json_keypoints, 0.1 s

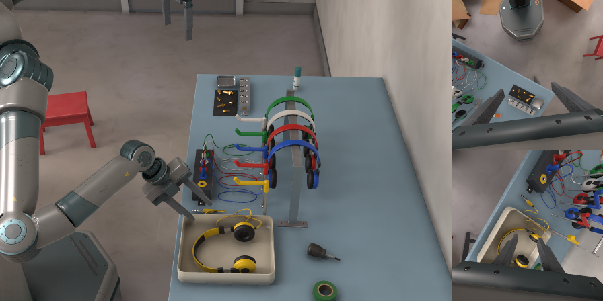R 350 -620 125, 52 -24 -82, 81 -14 56, 53. L 663 -25 332, 0 0 -100, 0 100 0, 128. Camera -265 -1598 1257, 46 63 -63, 81 -58 1
{"right": {"points": [287.2, -590.8, 222.8, 320.3, -614.9, 104.3, 379.7, -624.9, 145.3]}, "left": {"points": [663.6, -25.3, 452.1, 663.3, 48.9, 332.2, 663.3, -99.1, 331.9]}}

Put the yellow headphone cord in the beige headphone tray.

{"right": {"points": [309.6, -587.3, 233.0, 333.7, -608.2, 112.2, 395.7, -604.4, 144.1]}, "left": {"points": [663.3, -24.4, 452.3, 663.1, 49.7, 332.4, 663.3, -98.3, 332.3]}}
